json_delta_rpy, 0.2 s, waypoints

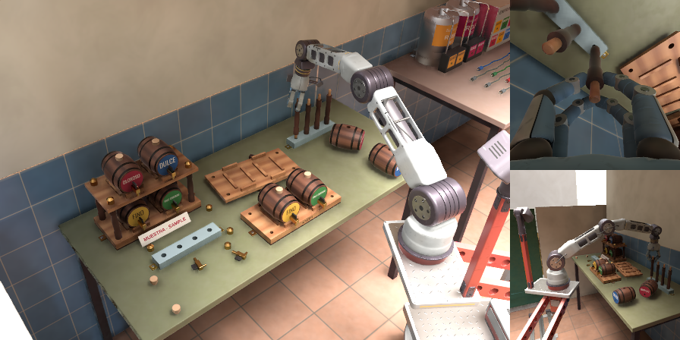R 647 -683 194, 17 -3 -99, 16 99 0, 16, tips 19 -16 146, 18 17 146, -18 5 142, -18 -5 142. Base. Camera 925 1134 1329, -5 -78 -63, -100 6 0

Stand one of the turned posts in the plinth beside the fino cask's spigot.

{"arm": {"position": {"x": 13.9, "y": 11.5, "z": 9.0}, "grip": 0.01, "thumb": {"thumb_x": 0.0, "thumb_y": 21.0, "thumb_z": -10.0}, "index": {"index_x": 0.0, "index_y": -30.0, "index_z": -15.0}, "middle": {"middle_x": 0.0, "middle_y": -17.0, "middle_z": -10.0}, "ring": {"ring_x": 0.0, "ring_y": 17.0, "ring_z": -10.0}}}
